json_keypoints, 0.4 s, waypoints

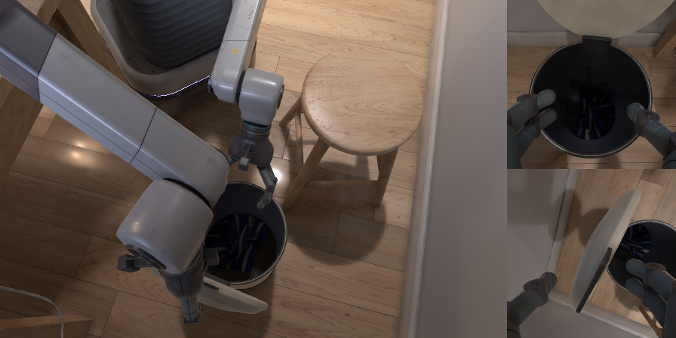R 849 -292 606, 14 -9 -99, -90 40 -17, 75, tips 0 -47 145, 12 45 146, -12 46 147. L 719 -136 442, 44 -46 -77, -74 -67 -2, 77, tips 0 48 146, 12 -46 147, -12 -46 147. Camera 924 -228 1217, -29 17 -94, 51 86 0
{"right": {"points": [831.6, -280.9, 724.2, 891.5, -311.0, 614.0, 806.0, -273.5, 597.9], "thumb": [0.0, -46.5, 145.4], "index": [11.5, 45.0, 146.4], "middle": [-11.5, 45.6, 146.6]}, "left": {"points": [666.5, -79.8, 534.7, 683.1, -168.1, 441.5, 754.9, -103.0, 443.1], "thumb": [0.0, 47.5, 145.9], "index": [11.5, -46.5, 146.7], "middle": [-11.5, -46.5, 147.0]}}

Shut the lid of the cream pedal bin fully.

{"right": {"points": [801.7, -229.2, 725.2, 854.5, -271.9, 615.5, 775.8, -221.7, 599.0], "thumb": [0.0, -46.5, 145.0], "index": [11.5, 44.8, 146.4], "middle": [-11.5, 45.7, 146.5]}, "left": {"points": [664.2, -12.2, 593.2, 660.2, -110.7, 493.2, 769.5, -14.1, 500.3], "thumb": [0.0, 73.5, 145.5], "index": [11.5, -72.2, 146.5], "middle": [-11.5, -72.7, 146.2]}}
